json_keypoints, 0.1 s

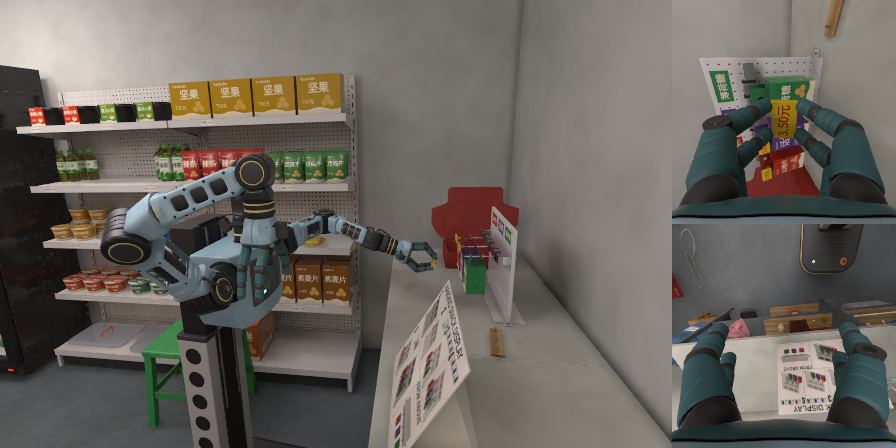R 303 -366 397, 0 0 -100, 0 100 0, 112, tips 19 -66 131, 19 66 131, -19 66 131, -19 -66 131. L 596 340 206, 94 10 -34, -33 -4 -94, 23, tips 19 19 131, 19 -19 131, -19 -20 131, -19 19 131. Base. Camera 659 -1043 701, -28 93 -25, 96 28 -4
{"right": {"points": [303.0, -365.7, 516.8, 302.8, -431.4, 396.7, 302.8, -299.7, 396.9], "thumb": [18.6, -65.9, 131.1], "index": [18.6, 65.7, 131.2], "middle": [-18.6, 65.7, 131.2], "ring": [-18.6, -65.7, 131.2]}, "left": {"points": [483.6, 328.7, 246.5, 588.9, 339.7, 186.2, 603.1, 341.3, 226.3], "thumb": [18.9, 19.4, 130.5], "index": [18.6, -19.3, 131.1], "middle": [-18.6, -19.7, 130.8], "ring": [-18.6, 19.3, 130.7]}, "base": [0.0, 0.0, 0.000]}

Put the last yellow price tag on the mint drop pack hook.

{"right": {"points": [303.4, -365.7, 516.7, 303.0, -431.4, 396.7, 303.0, -299.7, 396.8]}, "left": {"points": [497.8, 346.3, 228.0, 615.4, 358.6, 203.0, 617.9, 358.9, 230.7], "thumb": [18.9, 8.9, 127.2], "index": [18.6, -2.5, 125.3], "middle": [-18.6, -4.1, 125.4], "ring": [-18.6, 4.6, 125.3]}, "base": [0.2, -0.1, 0.000]}
